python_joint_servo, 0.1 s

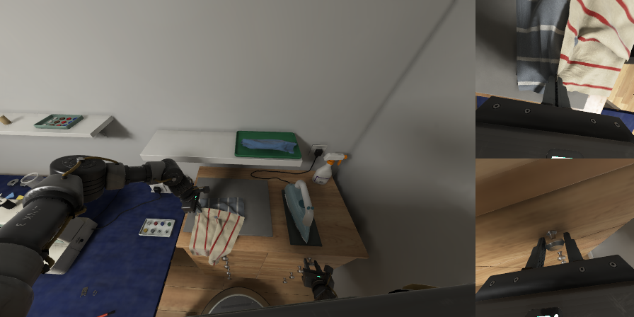R joints -8 37 -78 79 62 -29 -124, 282 -369 748, 74 -22 -64, -27 -96 3, 35. L joints 74 22 -113 80 -49 -1 -131, 519 146 908, -4 -22 -98, -99 15 0, 2. Torso joints 937. Base. Head -5 45. Camera 135 -7 1635, 70 -6 -71, -9 -100 0
right.servo_j([-0.132, 0.644, -1.360, 1.381, 1.083, -0.515, -2.161])
right.gripper.move(0.035)
left.servo_j([1.294, 0.378, -1.977, 1.395, -0.858, -0.023, -2.281])
left.gripper.move(0.002)
torso.move(0.937)
base.move(0.000, 0.000, 0.000)
head.move(-0.087, 0.787)

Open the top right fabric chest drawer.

right.servo_j([-0.153, 0.644, -1.368, 1.391, 1.108, -0.515, -2.176])
right.gripper.move(0.025)
left.servo_j([1.295, 0.384, -1.976, 1.410, -0.857, -0.032, -2.275])
left.gripper.move(0.003)
